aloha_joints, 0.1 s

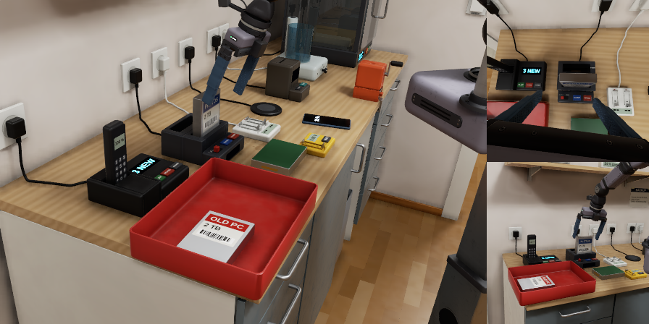R joints -57 43 83 -1 34 20, 383 488 184, 19 27 -94, 62 -78 -10, 128. Torso joints 906. Camera -683 869 589, 82 -34 -46, -35 -93 6
[-0.991, 0.757, 1.448, -0.019, 0.600, 0.347, 1.00, 0.906]

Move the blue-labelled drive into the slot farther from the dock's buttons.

[-0.980, 0.739, 1.462, -0.124, 0.551, 0.320, 1.00, 0.906]
